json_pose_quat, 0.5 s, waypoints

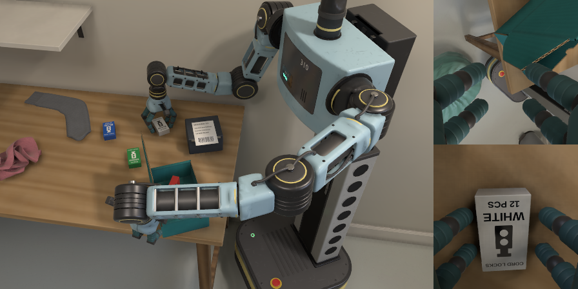R 448 -355 21, 6 1 -100, 99 13 7, 55, tips 19 -35 131, 19 36 131, -19 36 131, -19 -35 131. L 573 182 203, -21 -39 -90, -60 -68 43, 32, tips 19 24 132, 19 -24 131, -19 -24 131, -19 24 131. Base. Camera 619 764 1031, -23 -66 -71, -94 34 0
{"right": {"position": [0.448, -0.355, 0.021], "rotation": [0.020, 0.659, 0.751, 0.027], "gripper": 0.055, "thumb": [0.019, -0.035, 0.131], "index": [0.019, 0.036, 0.131], "middle": [-0.019, 0.036, 0.131], "ring": [-0.019, -0.035, 0.131]}, "left": {"position": [0.573, 0.182, 0.203], "rotation": [0.225, 0.915, -0.334, -0.031], "gripper": 0.032, "thumb": [0.019, 0.024, 0.132], "index": [0.019, -0.024, 0.131], "middle": [-0.019, -0.024, 0.131], "ring": [-0.019, 0.024, 0.131]}, "base": [0.000, 0.000, 0.000]}

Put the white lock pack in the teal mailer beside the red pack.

{"right": {"position": [0.448, -0.354, 0.018], "rotation": [0.021, 0.659, 0.751, 0.027], "gripper": 0.043, "thumb": [0.019, -0.028, 0.131], "index": [0.019, 0.029, 0.131], "middle": [-0.019, 0.029, 0.131], "ring": [-0.019, -0.029, 0.131]}, "left": {"position": [0.573, 0.183, 0.203], "middle": [-0.019, -0.025, 0.131]}}
